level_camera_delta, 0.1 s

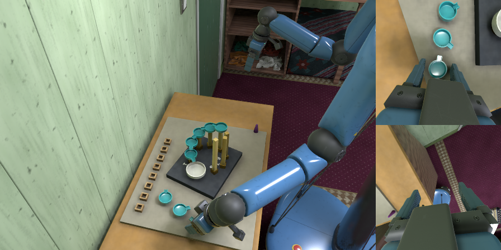R 262 782 1225, -15 98 8, 47 0 88, 94. L 2 892 509, -37 87 34, 68 0 74, 61. Camera 935, -2 69 73, 100 3 0

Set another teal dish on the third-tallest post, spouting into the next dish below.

L500508500500499500500
